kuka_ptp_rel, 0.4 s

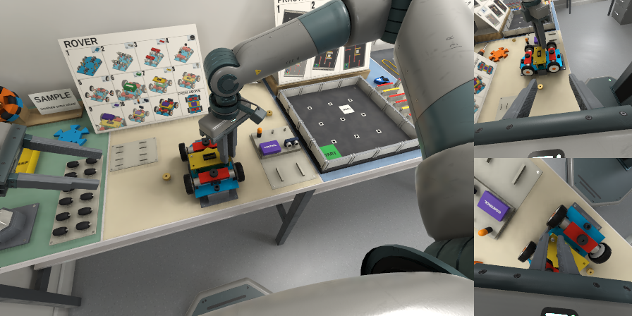R joints 101 29 -110 119 -89 72 -123, 501 -100 85, 0 0 -100, -52 86 1, 18. L joints 75 74 -79 124 -52 51 -58, 463 200 196, 0 -82 -57, -100 0 0, 70. Torso joints 654. Base. Camera 126 -19 586, 57 -17 -80, -27 -96 0

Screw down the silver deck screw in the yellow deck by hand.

R: PTP_REL {A1 -0.64, A2 -0.03, A3 0.13, A4 -0.05, A5 -0.65, A6 0.17, A7 -31.59}
L: PTP_REL {A1 -0.35, A2 -0.03, A3 -0.19, A4 -0.07, A5 -0.14, A6 -0.27, A7 -0.37}
SET_torso({t1 3.5})
